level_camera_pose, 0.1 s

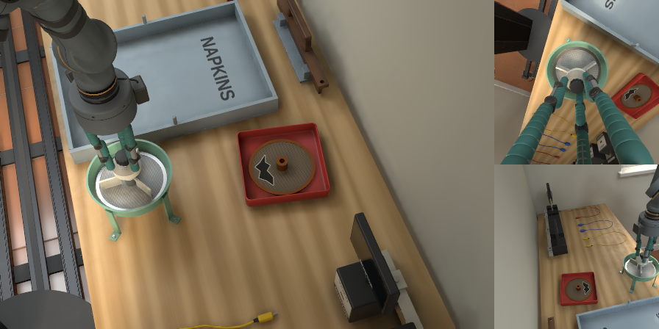R -266 1023 682, 0 100 0, 8 0 100, 36. Camera 1187, -3 84 54, 100 4 0
R433756420500600500508500600036

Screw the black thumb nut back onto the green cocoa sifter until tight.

R433756421500600500458500591037
